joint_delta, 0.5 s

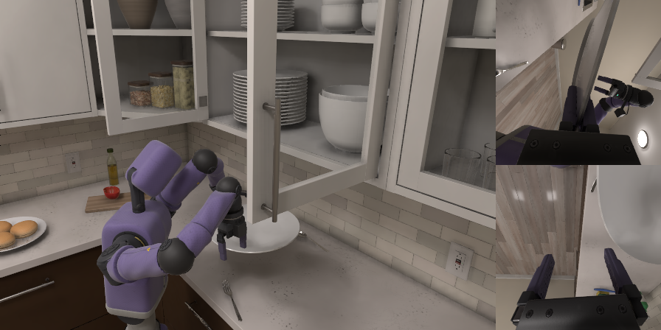R joints 121 31 -79 93 -68 113 -78, 337 -89 298, 6 -4 -100, 56 83 1, 68. L joints 145 -3 122 129 84 113 -68, 307 199 259, 55 -79 -26, 15 -21 96, 5. Torso joints 410. Camera 487 -985 878, -12 93 -34, 99 12 0

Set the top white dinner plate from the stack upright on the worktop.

R494496532502493522514500 L498495485504503533494495 T461
